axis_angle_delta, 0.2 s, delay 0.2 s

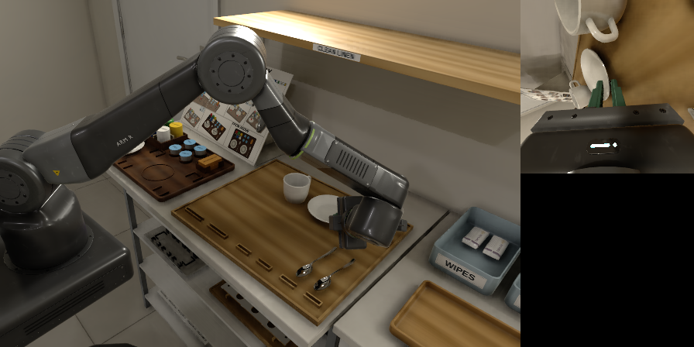R 562 -394 891, 55 56 -62, -43 -44 -79, 14. Base. Camera -119 -700 1459, 66 54 -52, 65 -76 4

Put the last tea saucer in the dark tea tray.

position: 0.1 0.2 -0.2; gripper: 0.0
base: 0.0 0.0 0.0
